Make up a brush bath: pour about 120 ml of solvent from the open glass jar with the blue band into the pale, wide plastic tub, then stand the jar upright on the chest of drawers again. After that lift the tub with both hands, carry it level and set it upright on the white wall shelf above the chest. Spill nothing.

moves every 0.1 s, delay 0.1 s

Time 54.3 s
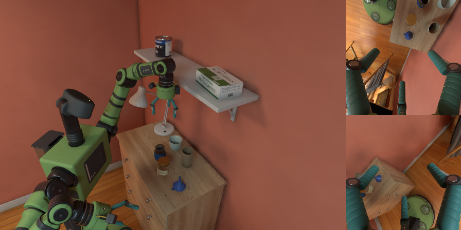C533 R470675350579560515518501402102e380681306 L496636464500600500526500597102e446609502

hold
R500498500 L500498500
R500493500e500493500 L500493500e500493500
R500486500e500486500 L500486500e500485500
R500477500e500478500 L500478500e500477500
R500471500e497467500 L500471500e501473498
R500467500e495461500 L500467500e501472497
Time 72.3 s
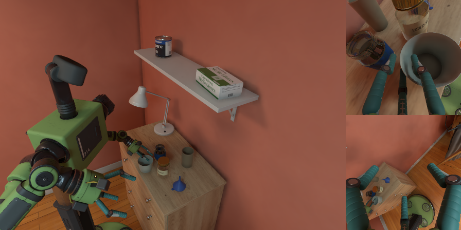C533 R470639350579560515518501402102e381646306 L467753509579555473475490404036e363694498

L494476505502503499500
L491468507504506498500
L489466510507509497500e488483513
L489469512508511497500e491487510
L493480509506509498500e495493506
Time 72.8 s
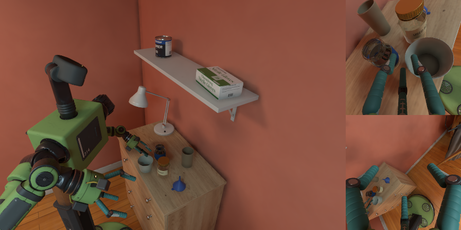C533 R470639350579560515518501402102e381646306 L465743511579555471470494405036e359689501

L497489505
hold
L500499500
hold
hold
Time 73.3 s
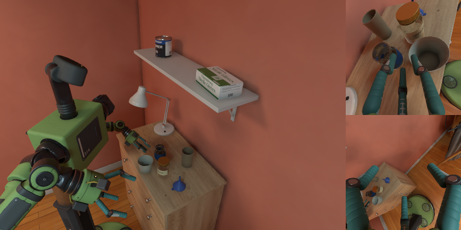C533 R470639350579560515518501402102e380645306 L463738513577555468462500407036e358687503

hold
hold
L500501501
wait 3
L504501495501499499540e502507486
L508503489502498498540e506514475
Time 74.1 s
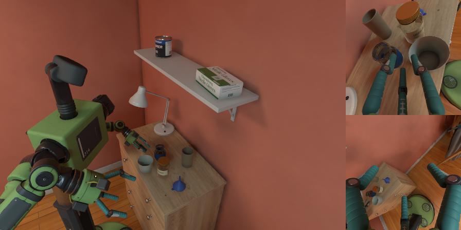C533 R470639350579560515518501402102e380645306 L463738514577555468462500407036e358687503

L514504487504499496540e509517476
L517505490508502495540e511515488
L518504499511508495525e512512506
L516503509513513496500
L513501517513516496500
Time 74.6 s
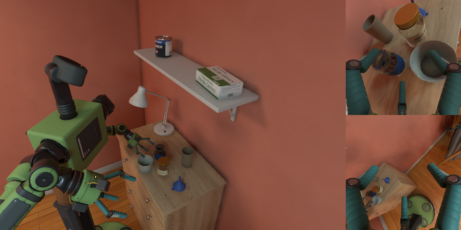C533 R470639350579560515518501402102e380645306 L469740510579553471459511409102e361693497

L511500521513517496500
L509500523512518496500
L508499523512519496500
L507498525511519496500
L506498525511518496500
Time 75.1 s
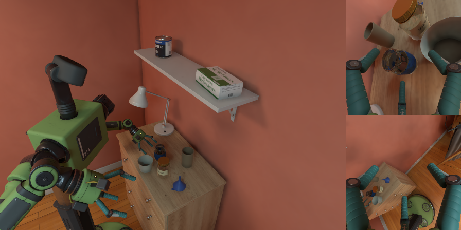C533 R470639350579560515518501402102e380645306 L473740519574555461439528426102e368694511

L505498524510517496500
L505499521508515497500
L504499516506511498500
L504500511505508498500
L502500506503505499500
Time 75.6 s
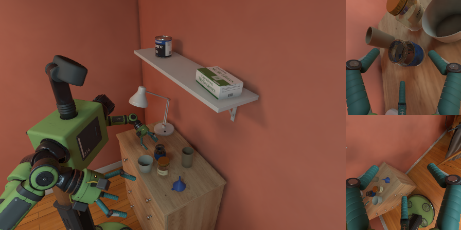C533 R470639350579560515518501402102e380645306 L475739528567557452427539444102e375693523

hold
L500500501
hold
hold
L504504497
L509508493
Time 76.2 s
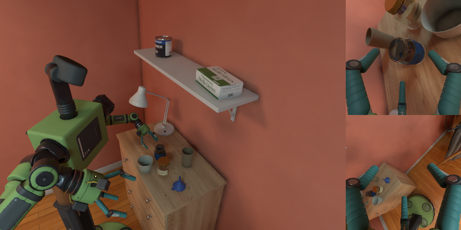C533 R470639350579560515518501402102e380645306 L475739529566558451425541448102e377693525

L516514488
L521518484
L524521482
L525522481
L523520483
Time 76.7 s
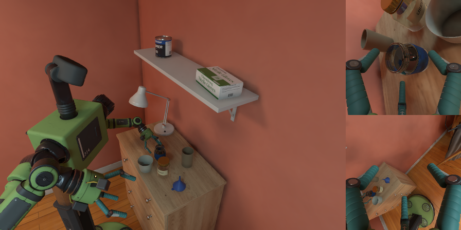C533 R470639350579560515518501402102e380645306 L482746523566557451425541448102e382696524

L520517485
L515513489
L511510492
L506506495
L503503498
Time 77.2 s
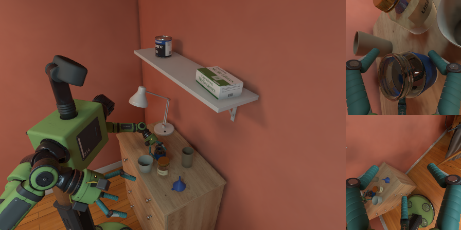C533 R470639350579560515518501402102e380645306 L490752518566557451425541448102e388701522

L501501499
hold
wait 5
L500499500500500500460
L500499500500500500460
L500500500500500500460
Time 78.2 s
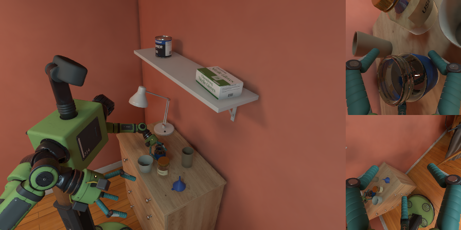C533 R470639350579560515518501402102e380645306 L490752518566557451425541447099e389701522

L500500500500500500460
L501500500500500500490
L501500500500500500490
L501500500500500500490
hold
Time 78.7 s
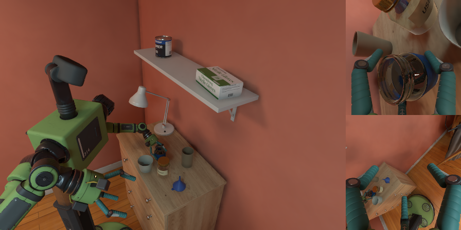C533 R470639350579560515518501402102e380645306 L490752518566558451425541447091e389701522

L501497500
L501493499
L500485499
L500476500501499500500e493495503
L499468499500497500500
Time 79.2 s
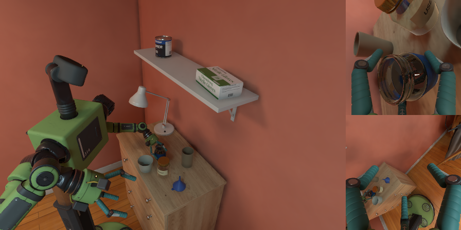C533 R470639350579560515518501402102e380645306 L490751517566558451425541447091e389701523

L498460497499494501500
L495456492496491502500
L490454486493488504500
L484458478490486506500
L479465472487486508500
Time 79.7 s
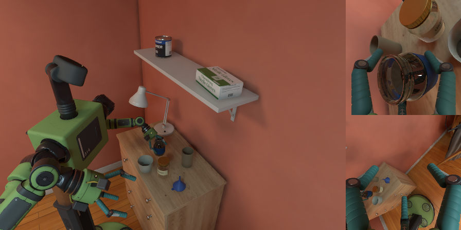C533 R470639350579560515518501402102e380645306 L489735516568558456429537440091e382697523

L475474468485487509500
L473481466484489509500
L471489465483491510500e475495474
L471495465483493511500
L471500465483494512500
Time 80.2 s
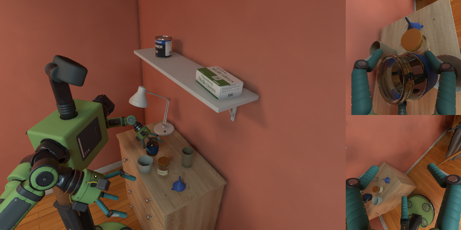C533 R470639350579560515518501402102e380645306 L478725502569558456439512421091e369693513

L471504466483495512500
L472508467483495513500
L473512469483495513500
L476514472484495513500
L480516477486495513500
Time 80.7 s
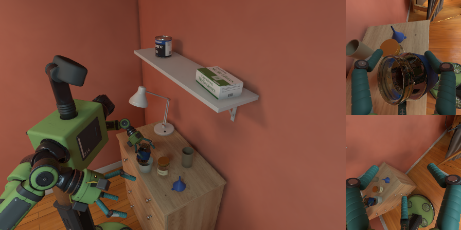C533 R470639350579560515518501402102e380645306 L467727489563558448445486417091e363691506

L485516483488496511500
L490515488490496510500
L494513492492496508500
L497510495494496506500
L498507498
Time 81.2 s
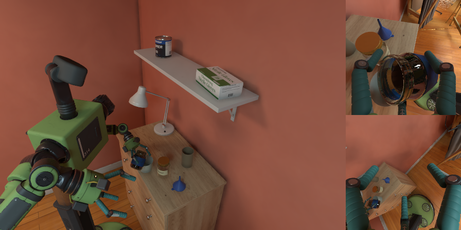C533 R470639350579560515518501402102e380645306 L462733482558558442455464418091e360691501

L499504499498499502500
hold
hold
L500499500
hold
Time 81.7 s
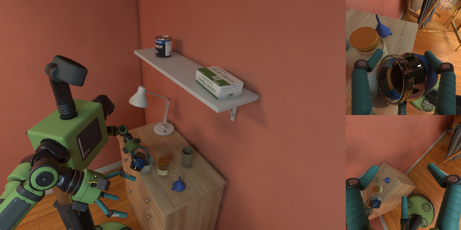C533 R470639350579560515518501402102e380645306 L461736482557558442458460419091e361691501

L500499500499499501500
L500499500498497503500
L501501500495495505500
L502502500493492508500
L503505500490490510500
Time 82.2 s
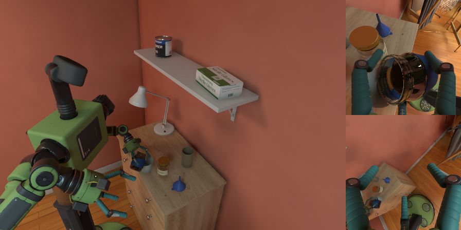C533 R470639350579560515518501402102e380645306 L461735482557558442461457419091e361691500

L503507500489489511500
L503509500488488512500
L504510500488488513500
L504510500487487513500
L504509501487487513500
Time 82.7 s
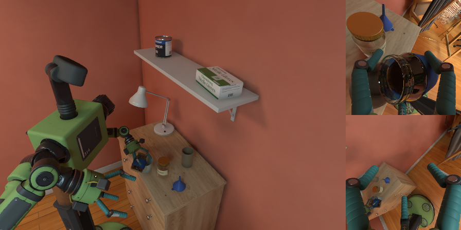C533 R470639350579560515518501402102e380645306 L463739482558558442481441422091e363694498

L504507501487487513500e507508491
L504504501489489512500
L503502501490490510500
L503500502491491509500
L503499502491491509500
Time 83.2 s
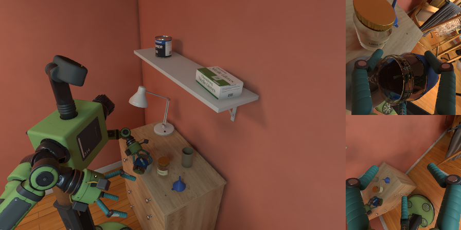C533 R470639350579560515518501402102e380645306 L465742482558558442505427432091e366697495

L503499502491492509500
L503498502492492508500
L502499501494494506500
hold
L500499500
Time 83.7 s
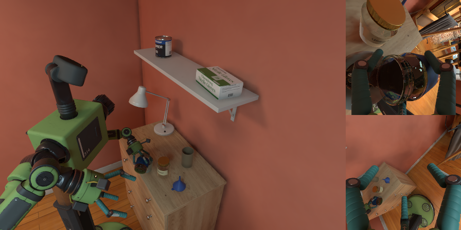C533 R470639350579560515518501402102e380645306 L466741483558558442521421443091e367698495

hold
hold
hold
hold
hold
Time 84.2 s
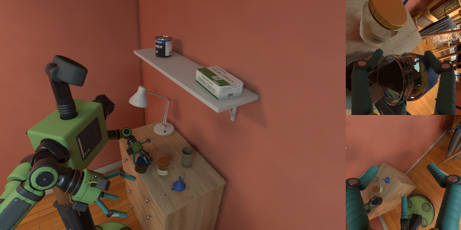C533 R470639350579560515518501402102e380645306 L466741483558558442523421444091e367698494

hold
hold
hold
hold
hold
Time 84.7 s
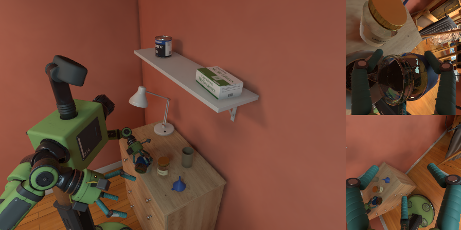C533 R470639350579560515518501402102e380645306 L466741483558558442523421444091e367698494

hold
hold
hold
hold
hold
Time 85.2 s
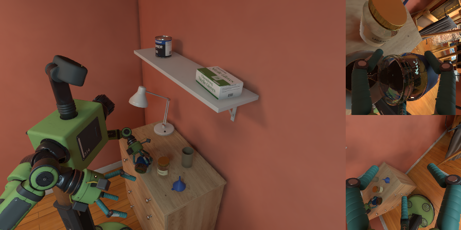C533 R470639350579560515518501402102e380645306 L466741483558558442523421444091e367698494

hold
hold
hold
hold
hold
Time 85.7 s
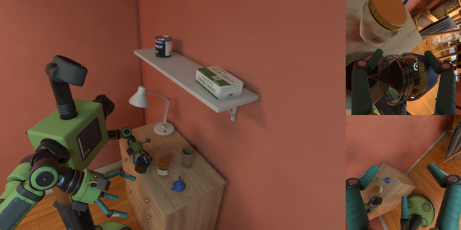C533 R470639350579560515518501402102e380645306 L466741483558558442523421444091e367698494

hold
hold
hold
hold
hold
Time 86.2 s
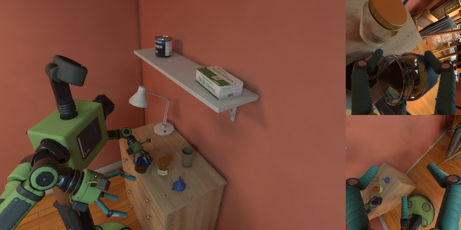C533 R470639350579560515518501402102e380645306 L466741483558558442523421444091e367698494

hold
hold
hold
hold
hold
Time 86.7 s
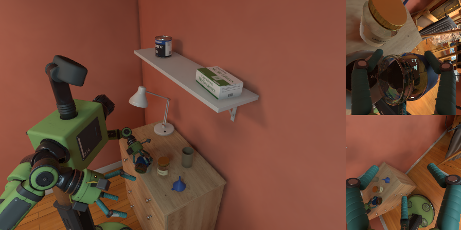C533 R470639350579560515518501402102e380645306 L466741483558558442523421444091e367698494

hold
hold
hold
hold
hold
